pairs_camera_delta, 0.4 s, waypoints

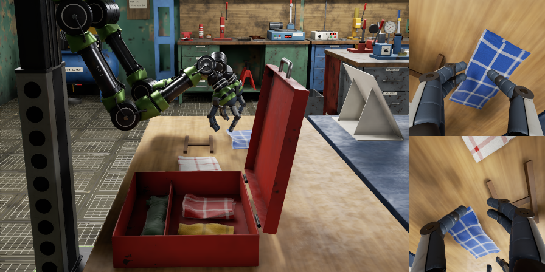R 73 -32 1798, 0 96 27, -94 -10 34, 37, tips 0 -28 146, 12 26 146, -12 26 146. L 116 -85 2022, 0 96 26, 90 -11 42, 37, tips 0 28 145, 12 -26 147, -12 -26 146. Base. Camera 545, 0 -96 -27

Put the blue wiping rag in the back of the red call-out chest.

R: position x=-41 y=+32 z=-105 rotation rx=+0.0 ry=+26.9 rz=+7.6 thumb thumb_x=+0 thumb_y=+0 thumb_z=+0 index index_x=+0 index_y=+0 index_z=+0 middle middle_x=+0 middle_y=+0 middle_z=+0 | L: position x=+24 y=+7 z=-26 rotation rx=+0.1 ry=-27.6 rz=-7.9 grip=+1 thumb thumb_x=+0 thumb_y=+0 thumb_z=+0 index index_x=+0 index_y=-1 index_z=+0 middle middle_x=+0 middle_y=+0 middle_z=+0 | base forward=+0 left=+0 turn_left=+0.0
